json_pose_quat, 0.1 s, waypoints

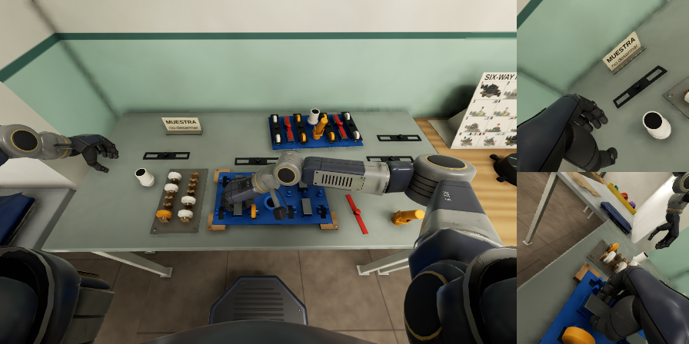R 366 69 879, 5 15 -99, -10 98 15, 23, tips 15 26 125, 21 64 126, 4 64 125, -13 62 122, -27 60 109. L 484 478 959, 0 0 -100, -100 3 0, 40, tips 15 -19 124, 21 -74 126, 4 -74 126, -13 -75 121, -27 -77 110. Base. Head 0 55. Camera 106 2 1446, 57 0 -82, 0 -100 0
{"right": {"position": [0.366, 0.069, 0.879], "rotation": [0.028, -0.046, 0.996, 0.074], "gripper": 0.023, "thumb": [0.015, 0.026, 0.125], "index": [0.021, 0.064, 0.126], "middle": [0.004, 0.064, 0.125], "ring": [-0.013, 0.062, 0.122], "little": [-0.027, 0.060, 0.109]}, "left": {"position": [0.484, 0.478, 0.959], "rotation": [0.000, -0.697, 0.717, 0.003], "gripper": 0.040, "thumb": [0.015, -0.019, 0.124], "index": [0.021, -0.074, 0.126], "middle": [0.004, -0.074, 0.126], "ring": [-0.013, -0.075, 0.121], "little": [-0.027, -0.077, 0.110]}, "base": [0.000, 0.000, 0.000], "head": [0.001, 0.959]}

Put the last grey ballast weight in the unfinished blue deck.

{"right": {"position": [0.366, 0.068, 0.880], "rotation": [0.016, -0.044, 0.996, 0.075], "gripper": 0.008, "thumb": [0.015, 0.048, 0.118], "index": [0.020, 0.051, 0.121], "middle": [0.004, 0.059, 0.123], "ring": [-0.012, 0.058, 0.121]}, "left": {"position": [0.484, 0.479, 0.959], "rotation": [0.001, -0.694, 0.720, 0.003], "gripper": 0.041, "index": [0.022, -0.074, 0.126], "ring": [-0.013, -0.074, 0.121]}, "head": [0.000, 0.958]}
